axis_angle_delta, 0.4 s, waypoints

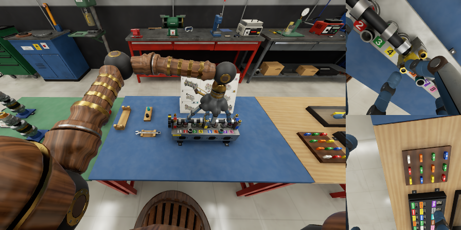R 500 -796 257, 0 0 -100, 74 -67 0, 195, tips 0 -110 179, 145 0 158, 0 110 179, -146 0 158. L 551 -111 180, 0 0 -100, 99 17 0, 15, tips 0 17 178, 116 0 177, 1 -18 178, -116 0 177. Base. Head 10 48. Camera 113 9 687, 65 12 -75, 18 -98 0

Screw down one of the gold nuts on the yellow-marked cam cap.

right position: 0.0 0.0 0.0; rotation: -0.59 0.80 -0.09 0.1; index: 0.0 0.0 0.0; middle: 0.0 -0.1 0.0; ring: 0.0 0.0 0.0
left position: 0.0 0.0 -0.1; rotation: 0.00 0.00 1.00 43.2; gripper: 1.8; thumb: 0.0 0.2 0.0; index: 2.4 0.0 -1.4; middle: -0.1 -0.1 0.0; ring: -2.4 0.0 -1.4
base: 0.0 0.0 0.0
